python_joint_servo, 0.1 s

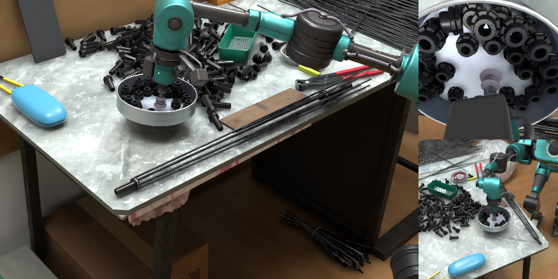R joints 150 17 -91 26 -87 93 -141, 712 -173 738, 17 2 -98, -49 -86 -11, 0. Torso joints 87. Camera 549 895 1344, 5 -84 -54, -100 -7 1
arm.servo_j([2.615, 0.294, -1.590, 0.454, -1.519, 1.630, -2.454])
arm.gripper.move(0.000)
torso.move(0.087)

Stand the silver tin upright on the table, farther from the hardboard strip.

arm.servo_j([2.607, 0.216, -1.581, 0.397, -1.528, 1.556, -2.434])
